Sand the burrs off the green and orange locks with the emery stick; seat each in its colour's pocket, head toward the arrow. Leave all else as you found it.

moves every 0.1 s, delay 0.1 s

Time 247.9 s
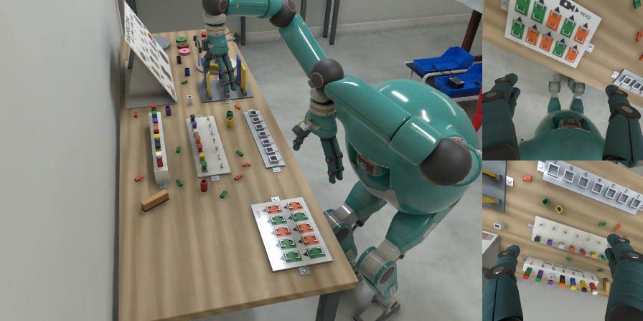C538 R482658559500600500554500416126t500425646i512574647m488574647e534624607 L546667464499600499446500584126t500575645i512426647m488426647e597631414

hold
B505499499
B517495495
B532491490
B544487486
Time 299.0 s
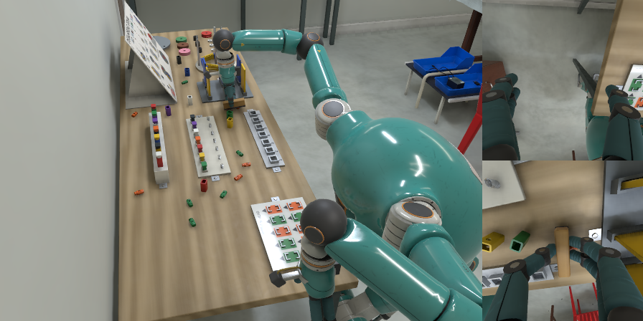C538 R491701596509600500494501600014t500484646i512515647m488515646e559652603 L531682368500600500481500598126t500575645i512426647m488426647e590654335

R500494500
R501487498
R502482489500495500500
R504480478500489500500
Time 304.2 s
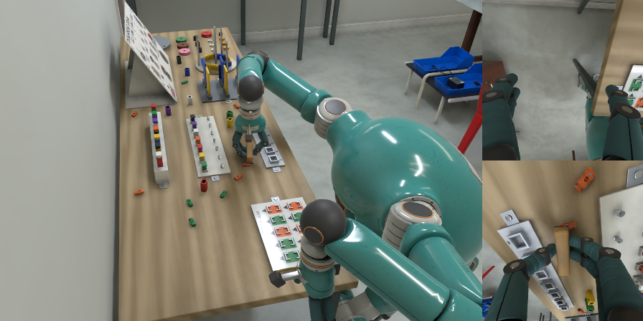C538 R506700518501599513400501505014t500484646i512515647m488516646e513659582 L531682368500600500481500598126t500575645i512426647m488426647e590654335

R499502492
R499503485
R499504482
R499504481
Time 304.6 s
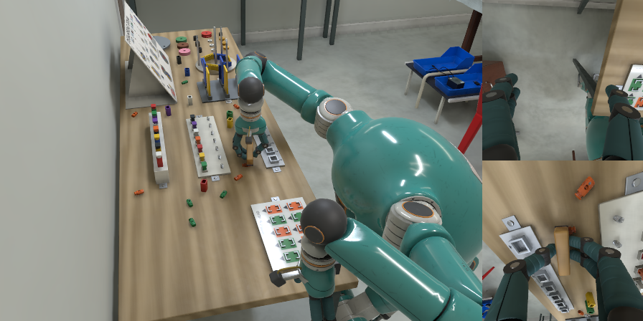C538 R506700515501599513400500505014t500484646i512515647m488516646e510660579 L531681368500600500481500598126t500575645i512426647m488426647e590654335

R500505481
R500504482
R499503489
R499502496
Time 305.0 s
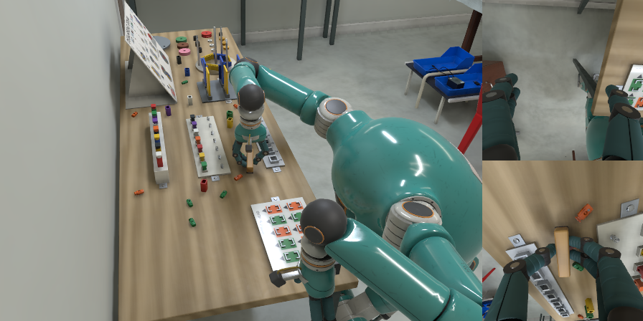C538 R506701506501599513400500505014t500484646i512515647m488515646e503661571 L531682368500600500481500598126t500575645i512426647m488426647e590654335

hold
hold
hold
hold
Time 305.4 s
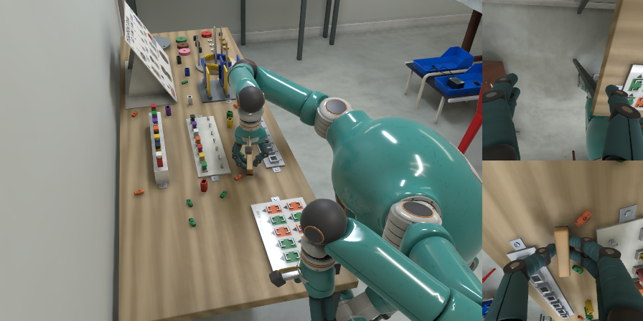C538 R506701506501599513400500505014t500484646i512515647m488515646e502661570 L531681368500600500481500598126t500575645i512426647m488426647e590654335

hold
R500494500e503491501
R498487500499499500500e506484502
R488483499499493500500e506482501
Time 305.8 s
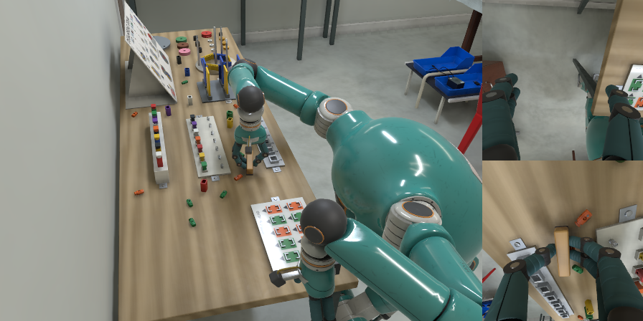C538 R506700506501599513400501505014t500484646i512515647m488516646e503660571 L531681368500600500481500598126t500575645i512426647m488426647e590654335

R477485497500486500500e503484497
R470491496500481500500e501488496
R469497496500481501500
R480499498499488501500
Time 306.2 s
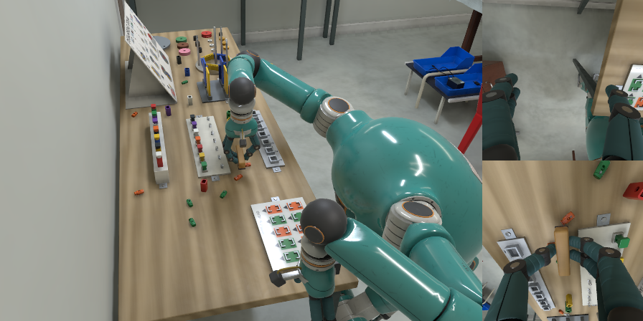C538 R497695505499599512401501487014t500484646i512515647m488516646e504653570 L531681368500600500481500598126t500575645i512426647m488426647e590654335

R493500500
R499500500500499500500
R500500500
hold
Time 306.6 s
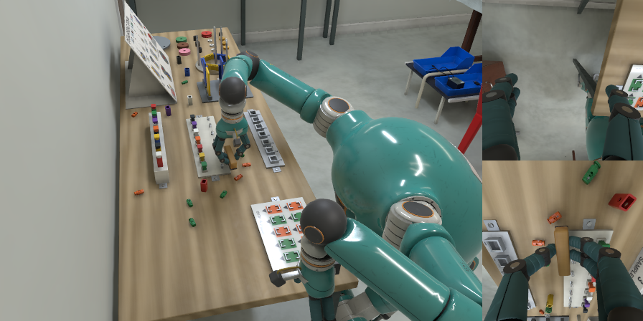C538 R492694504498599511403500476014t500484646i512515647m488516646e504654569 L531681368500600500481500598126t500575645i512426647m488426647e590654335

R501501499500500501500
R503510493501500501500
R505518487
R503515490501500500500
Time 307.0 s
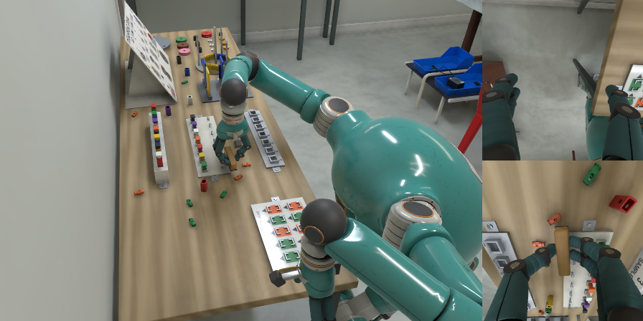C538 R493697503497599512403500476014t500484646i512515647m488516646e502655567 L531681368500600500481500598126t500575645i512426647m488426647e590654335

R502506495
R503503492
R504504486
R504504482
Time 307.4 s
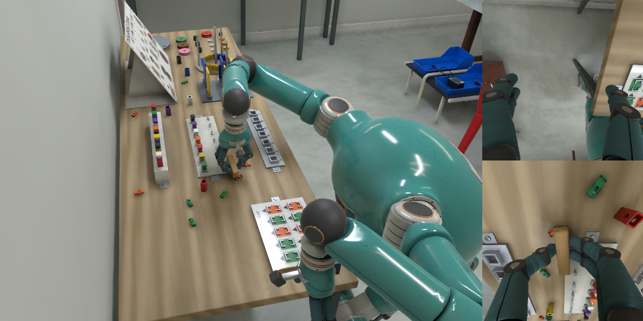C538 R494700500497599512403500476014t500484646i512515647m488516646e500656565 L531681368500600500481500598126t500575645i512426647m488426647e590654335

R504504482
R504504482
R504504483
R503503489
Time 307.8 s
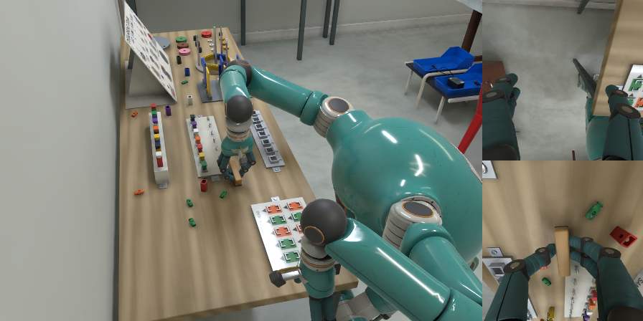C538 R496701492497599513403500476014t500484646i512515647m488516646e497656557 L531681368500600500481500598126t500575645i512426647m488426647e590654335

hold
hold
hold
hold
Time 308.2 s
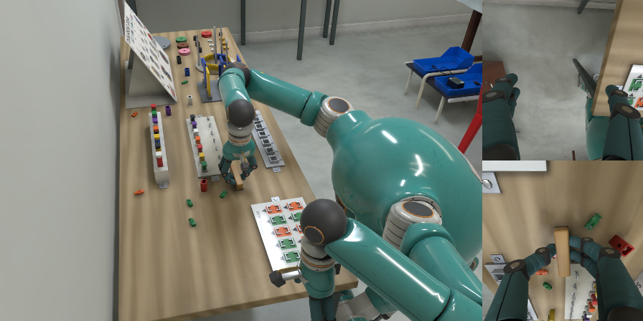C538 R496701489497599513403500476014t500484646i512515647m488516646e495656555 L531681368500600500481500598126t500575645i512426647m488426647e590654335

R500494500e503491501
R498487500500499500500e506482502
R489484500500496500500e507480501
R479486500500492500500e505486500
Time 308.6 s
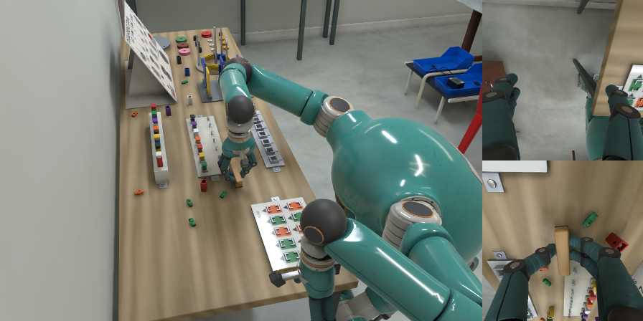C538 R496698489497599513403500474014t500484646i512515647m488516646e497653555 L531682368500600500481500598126t500575645i512426647m488426647e590654335

R472491500499489500500e502495500
R472496500499488500500
R482499500500492500500
R493499500
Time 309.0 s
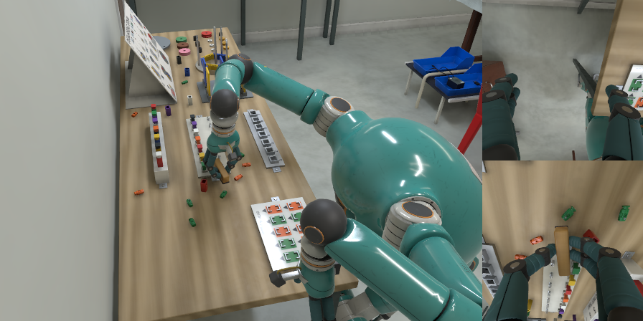C538 R485695489495599511408500460014t500484646i512515647m488516646e498650555 L531682368500600500481500598126t500575645i512426647m488426647e590654335

hold
hold
R501502499
R504511493
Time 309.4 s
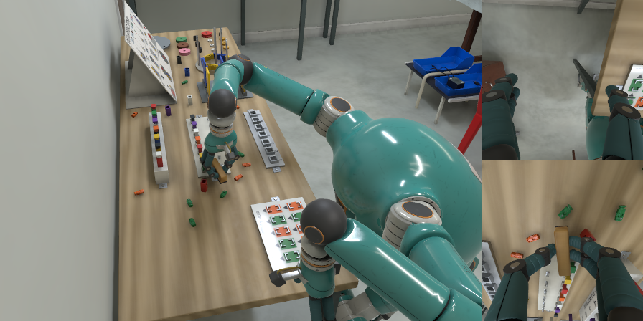C538 R484694489495599511409500459014t500484646i512515647m488516646e497650554 L531681368500600500481500598126t500575645i512426647m488426647e590654335

R508519488500501500500
R506515491
R502506496
R503503493
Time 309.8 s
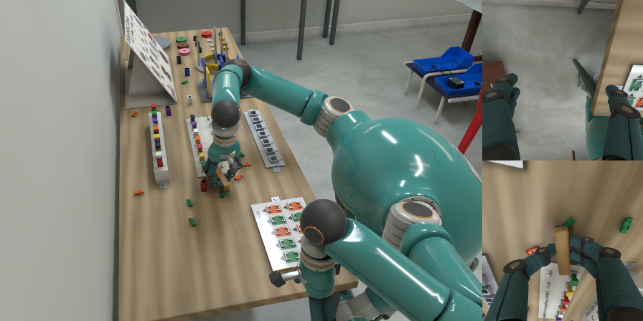C538 R486700485495599511408500460014t500484646i512515647m488516646e496652552 L531681368500600500481500598126t500575645i512426647m488426647e590654335

R506504487
R508504483
R508504483
R508505483
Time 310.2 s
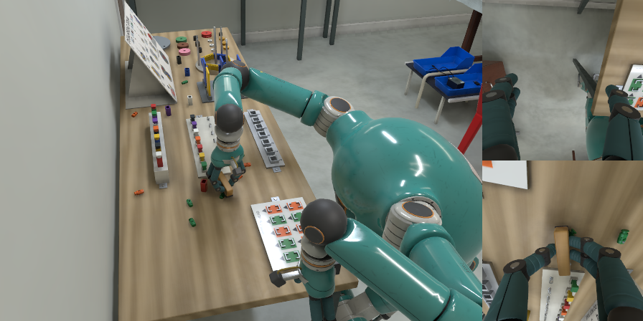C538 R489700480495599511408500460014t500484646i512515647m488516646e494652548 L531681368500600500481500598126t500575645i512426647m488426647e590654335

R507504484
R504503490
hold
hold
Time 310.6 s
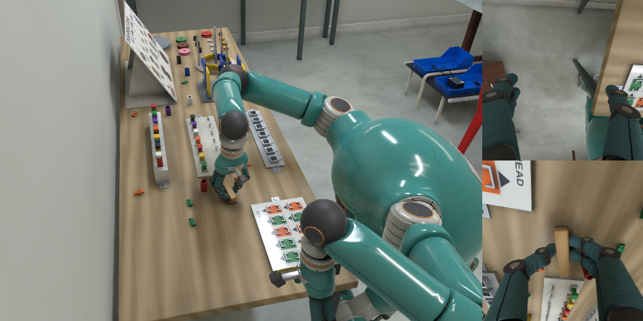C538 R491701475495599512408500460014t500484646i512515647m488515646e493652542 L531682368500600500481500598126t500575645i512426647m488426647e590654335

R500501500
hold
hold
hold
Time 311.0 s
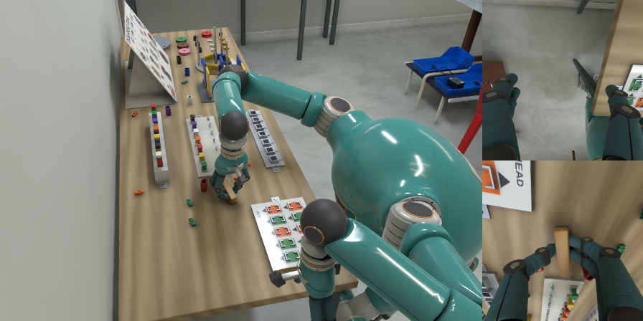C538 R491701475495599512408500460014t500484646i512515647m488515646e493652541 L531681368500600500481500598126t500575645i512426647m488426647e590654335

hold
hold
hold
R500493500
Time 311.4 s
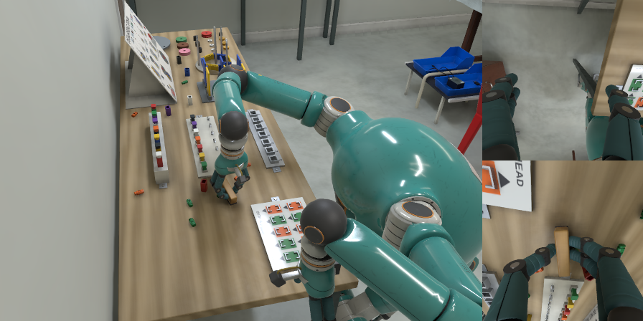C538 R491701475495599512408500460014t500484646i512515647m488515646e493652541 L531681368500600500481500598126t500575645i512426647m488426647e590654335

R499487500500502500500
R496487500500511500500
R493491499500522500500
R489494498500534500500e502491494
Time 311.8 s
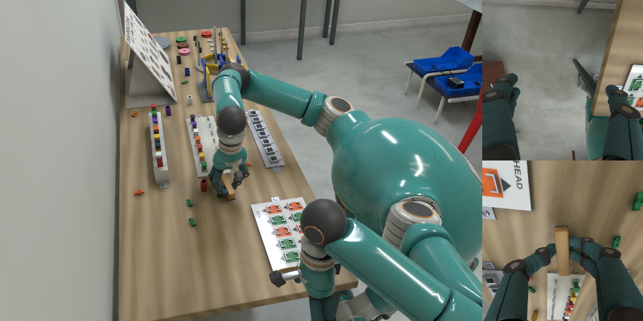C538 R490697475496599512404500470014t500484646i512515647m488516646e493651541 L531681368500600500481500598126t500575645i512426647m488426647e590654335

R486494498500542500500
R485494498500545500500
R485496498500545500500
R486497498500545500500
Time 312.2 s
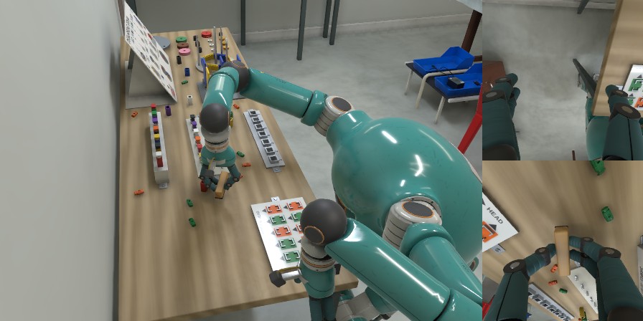C538 R484695474505599512405501531014t500484646i512515647m488516646e494648539 L531681368500600500481500598126t500575645i512426647m488426647e590654335

R486497498500545500500e502495500
R486498499500545500500e502495501
R485500499500545501500e502496502
R485501499500545501500e502497503
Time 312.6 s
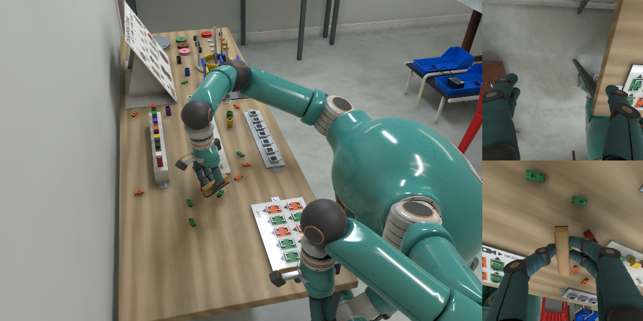C538 R478694473513599506452500588014t500484646i512515647m488516646e494646538 L531682368500600500481500598126t500575645i512426647m488426647e590654335

R486501498499544500500e501498503
R489502499499538500500e500500503
R491503500500529500500e501499503
R495502500500517500500
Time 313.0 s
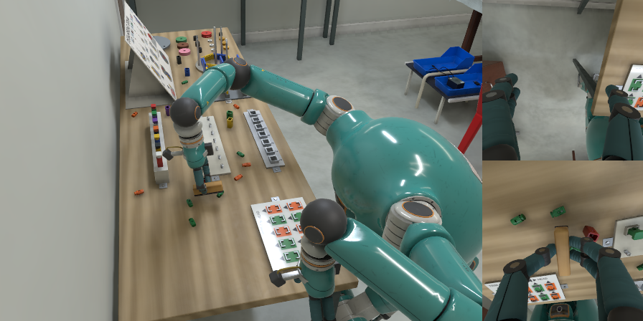C538 R472695472514599499506501600014t500484646i512515647m488516646e495646540 L531682368500600500481500598126t500575645i512426647m488426647e590654335

R498499499i500479491m500481492
hold
hold
R499502500
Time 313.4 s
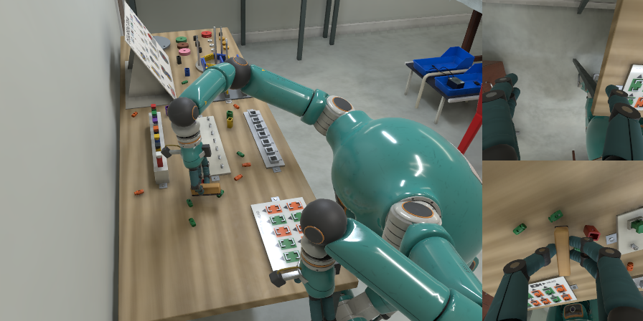C538 R472694472514599498511501599014t500484646i512515647m488516646e495645540 L531681368500600500481500598126t500575645i512426647m488426647e590654335

R492511502
R485519503
R488516502
R495507500
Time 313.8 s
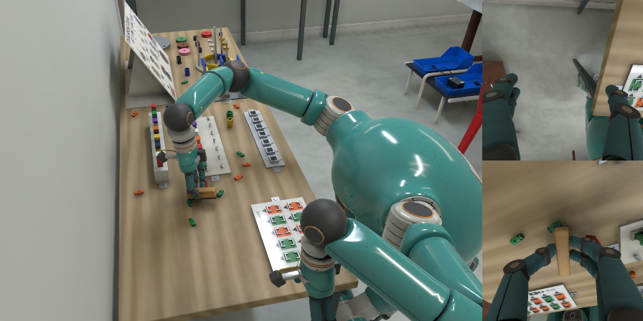C538 R468700473514599498511501599014t500484646i512515647m488516646e494648539 L531682368500600500481500598126t500575645i512426647m488426647e590654335

R493504501
R486504502501500500500
R482505502
R481506502
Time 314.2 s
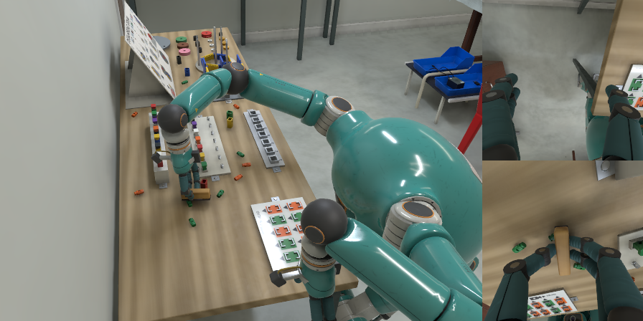C538 R464700473514599498511501599014t500484646i512515647m488516646e493649538 L531681368500600500481500598126t500575645i512426647m488426647e590654335

R481506503
R482506503
R489504502
hold
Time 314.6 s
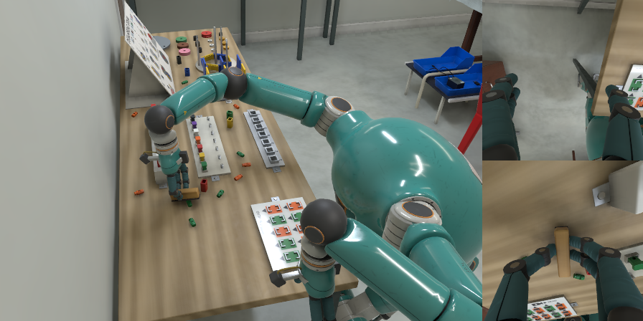C538 R456701474514599498511501599014t500484646i512515647m488515646e492651534 L531682368500600500481500598126t500575645i512426647m488426647e590654335

R500502500
hold
R500501500
R500495500
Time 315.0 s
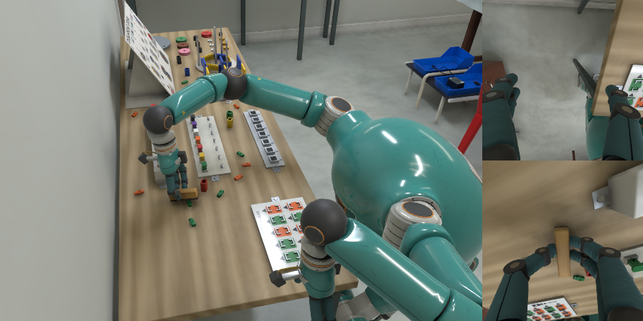C538 R456701474514599498511501599014t500484646i512515647m488515646e492651534 L531681368500600500481500598126t500575645i512426647m488426647e590654335

R500489500500502500500
R498489498500512501500
R495494498501525502500
R493497498501537502500
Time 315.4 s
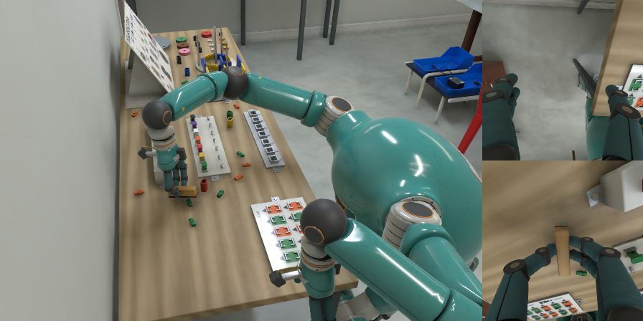C538 R455698474513599497523500597014t500484646i512515647m488515646e493650533 L531681368500600500481500598126t500575645i512426647m488426647e590654335

R491498497501546503500
R490499497502550503500e503492500
R490499496502550502500e503490496
R490499496502550502500e502491493
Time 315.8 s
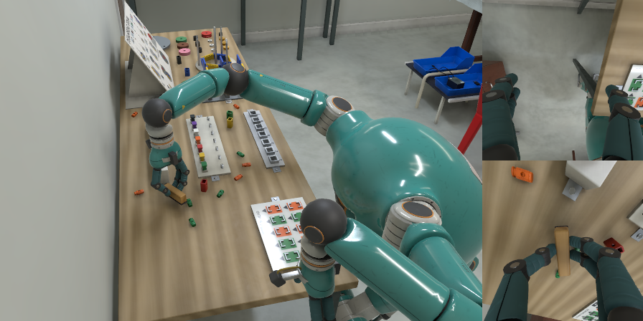C538 R451697472506600493579499561014t500484646i512515647m488515646e493647534 L531681368500600500481500598126t500575645i512426647m488426647e590654335

R490501496503551502500e502493491
R490502496503551501500e502495489
R490503496503550500500e502496486
R490504496503550500500
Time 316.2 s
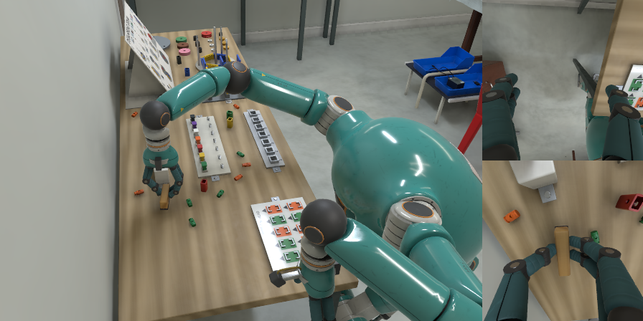C538 R447698471501600496600499491014t500484646i512515647m488515646e494644530 L531682368500600500481500598126t500575645i512426647m488426647e590654335

R490504496503549500500
R492504497502543499500
R493504498501533499500
R496508499501518500500
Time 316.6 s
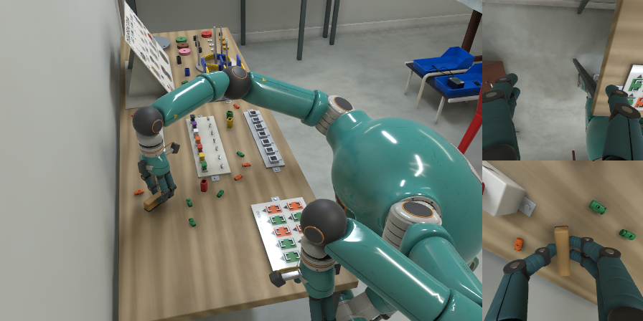C538 R443699469501600500573499431014t500484646i512515647m488515646e494644523 L531681368500600500481500598126t500575645i512426647m488426647e590654335

R499511500500506500500
R501510500
R500507500t500519491i500484493m500485494
R500503500500500500500t500507497i500494498m500495498
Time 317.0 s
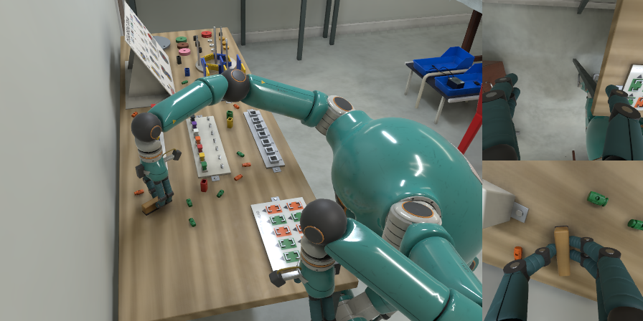C538 R442703469501600500565499424014t500484646i512515647m488515646e494646522 L531681368500600500481500598126t500575645i512426647m488426647e590654335

Rt500499500i500501500m500501500
Rt500498500i500502500m500502500
Rt500497500i500503500m500503500
Rt500496500i500504500m500504500
Rt500490500i500510500m500510500
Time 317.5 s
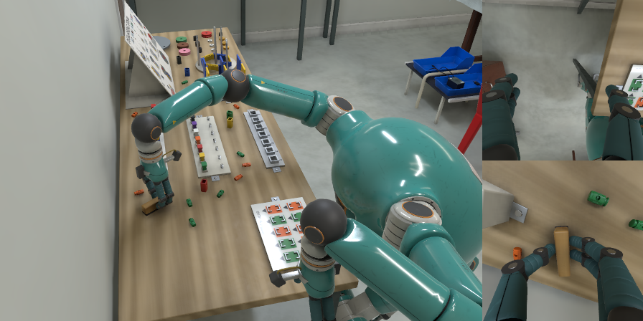C538 R442704469501600500565499424019t500481646i512517647m488518646e494646522 L531682368500600500481500598126t500575645i512426647m488426647e590654335

Rt500492500i500508500m500507500
hold
hold
hold
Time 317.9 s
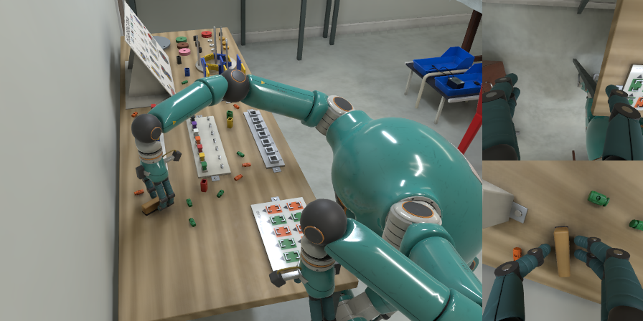C538 R442704469501600500565499424036t500473646i512526647m488526646e494646522 L531681368500600500481500598126t500575645i512426647m488426647e590654335

R500499500
R500497500
R500489500
R500481499
R500480499
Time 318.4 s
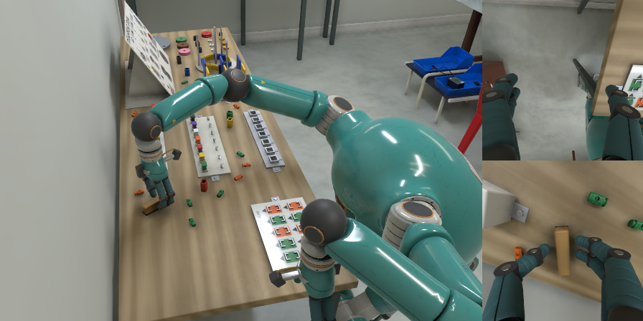C538 R442702469501600500565499424036t500472646i512526647m488526646e494646522 L531682368500600500481500598126t500575645i512426647m488426647e590654335

R500485500
hold
R500498500
hold
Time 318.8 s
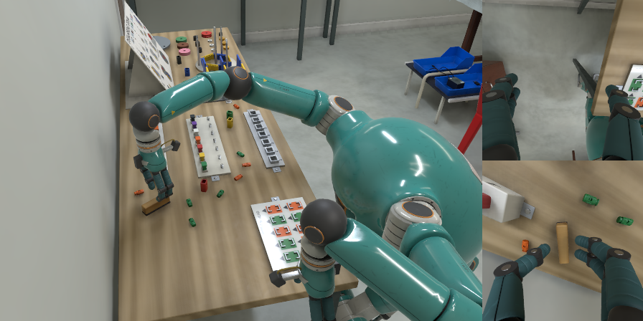C538 R442695469501600500565499424036t500472646i512526647m488526646e495643520 L531682368500600500481500598126t500575645i512426647m488426647e590654335

hold
R509497502500487500500
R520495505500473500500
R529493508500461500500
R534493509500453500500e506489531
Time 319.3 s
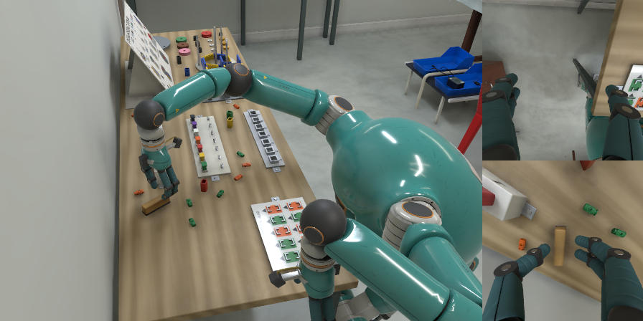C538 R446694470501600500578499438036t500472646i512526647m488526646e495642525 L531682368500600500481500598126t500575645i512426647m488426647e590654335

R537495509500449499500
R538499509500449499500
R537504509500449499500
R537508509500448499500
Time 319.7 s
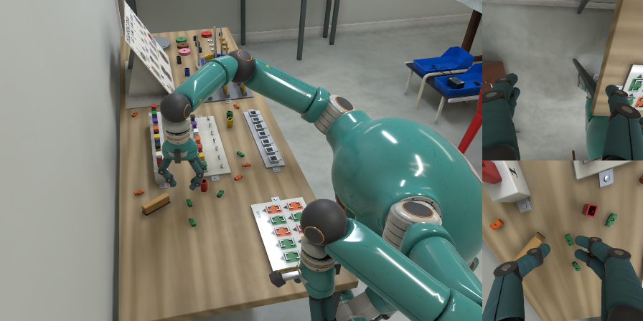C538 R464692474500600500599500515036t500472646i512526647m488526646e498639541 L531682368500600500481500598126t500575645i512426647m488426647e590654335

R538512509500448499500e504505525
R537514509500450499500e504504521
R531513508500457499500
R524511506500466499500
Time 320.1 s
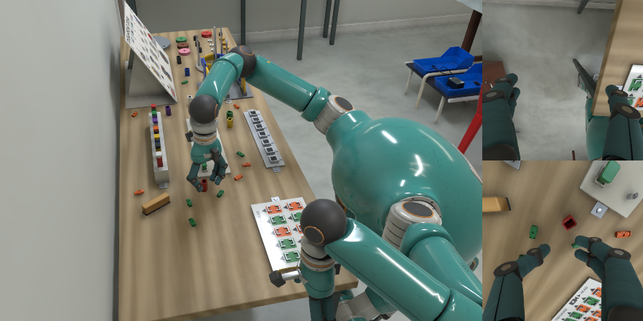C538 R478697478500600499568500573036t500472646i512526647m488526646e499641549 L531681368500600500481500598126t500575645i512426647m488426647e590654335

R513507503500481500500
hold
hold
R500500500
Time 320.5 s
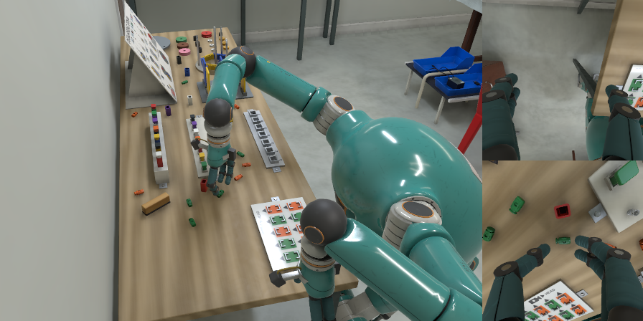C538 R484700479500600499542501591036t500472646i512526647m488526646e500643552 L531682368500600500481500598126t500575645i512426647m488426647e590654335

R500501500
R500507501501501499500
R500514502501502499500t500505499i500495499m500496500
R500514502t500506499i500494499m500495500
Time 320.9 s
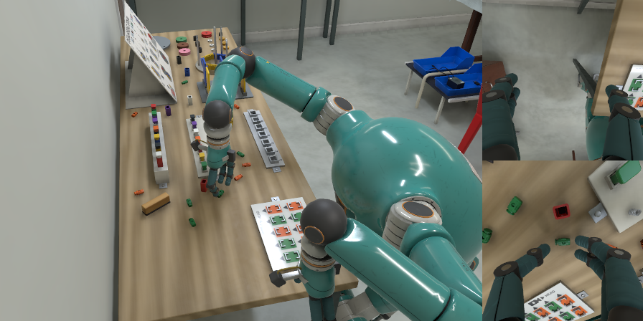C538 R484702480501600500543499590036t500472646i512526647m488526646e499643552 L531681368500600500481500598126t500575645i512426647m488426647e590654335

R500509501t500505500i500494500
R500504500t500504500i500495500m500495500
Rt500504500i500496500m500495500
Rt500502500i500499500m500499500
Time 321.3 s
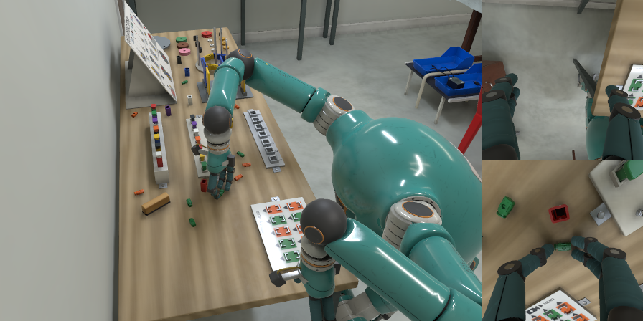C538 R484705480501600500544499590023t500479645i512519647m488519646e499645552 L531681368500600500481500598126t500575645i512426647m488426647e590654335

R500500499500498500500t500505499i500496499m500497499
R500500493500488500500t500501500i500499500m500499500
R499500486500477500500t500504499i500497499m500497499
R499500483500471500500t500506498i500495499m500495499e494502484
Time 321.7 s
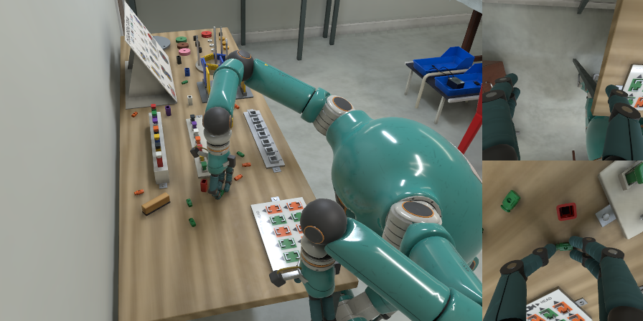C538 R484705478501600500533499595019t500481645i512518646m488518646e498645551 L531681368500600500481500598126t500575645i512426647m488426647e590654335

R499500484500472499500t500507497i500494498m500494498e495502486
R500500490499483500500t500502499i500498499m500498499e497501490
Rt500494501i500506501m500505501
Rt500489503i500510502m500510502
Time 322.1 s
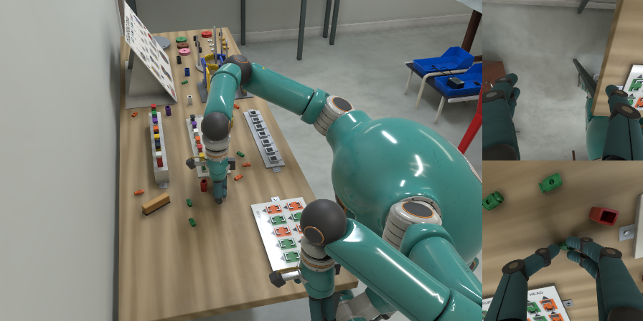C538 R484705473501600500501500600010t500486643i512513645m488514645e496646546 L531681368500600500481500598126t500575645i512426647m488426647e590654335

R500500500500500500500t500490502i500510502m500510502
Ri500508501m500508501
Ri500506500m500506500
Ri500505500
